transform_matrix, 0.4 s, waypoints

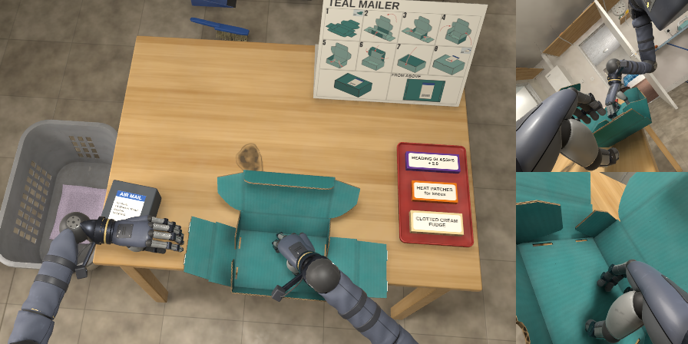R 438 -38 757, 0 0 -100, 84 54 0, 55, tips 15 12 124, 24 82 125, 6 82 125, -10 40 66, -22 39 59. L 429 250 849, -2 -71 -71, 1 71 -71, 55, tips 15 -12 125, 21 -82 126, 4 -82 125, -12 -82 121, -27 -84 109. Base. Camera 95 11 2124, 39 3 -92, 5 -100 -1
right matrix: -0.543 0.839 0.004 0.438 0.839 0.543 0.001 -0.038 -0.002 0.004 -1.000 0.757; gripper: 0.055; thumb: 0.015 0.012 0.124; index: 0.024 0.082 0.125; middle: 0.006 0.082 0.125; ring: -0.010 0.040 0.066; little: -0.022 0.039 0.059
left matrix: -1.000 0.015 -0.023 0.429 0.026 0.707 -0.707 0.250 0.005 -0.707 -0.707 0.849; gripper: 0.055; thumb: 0.015 -0.012 0.125; index: 0.021 -0.082 0.126; middle: 0.004 -0.082 0.125; ring: -0.012 -0.082 0.121; little: -0.027 -0.084 0.109
base: 0.000 0.000 0.000

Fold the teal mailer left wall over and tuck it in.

right matrix: -0.468 0.883 -0.043 0.439 0.861 0.467 0.202 -0.052 0.198 0.058 -0.978 0.786; gripper: 0.096; thumb: 0.016 -0.013 0.123; index: 0.024 0.105 0.124; middle: 0.006 0.107 0.125; ring: -0.010 0.040 0.065; little: -0.021 0.039 0.059
left matrix: -0.968 -0.246 0.047 0.435 -0.240 0.857 -0.456 0.161 0.071 -0.453 -0.889 0.880; gripper: 0.056; thumb: 0.015 -0.011 0.125; ring: -0.012 -0.082 0.122; little: -0.027 -0.085 0.109
base: 0.000 0.000 0.001
